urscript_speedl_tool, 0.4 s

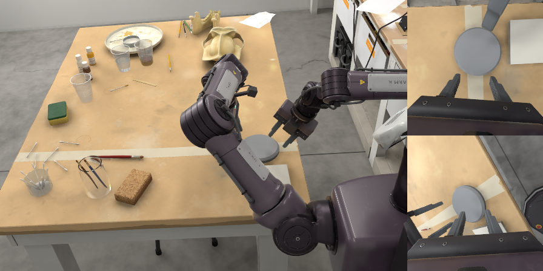R 150 873 1022, -43 87 25, 75 49 -44, 42. L 28 888 1062, 24 97 -3, -14 1 -99, 64. Camera 941, -5 64 77, 100 9 0

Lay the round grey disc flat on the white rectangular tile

speedl(in_tool([-0.009, -0.007, 0.014, 0.00, 0.00, 0.00]), a=5) # right
rq_move(159) # right
speedl(in_tool([-0.015, -0.005, -0.004, -0.03, -0.03, 0.08]), a=5) # left
rq_move(107) # left
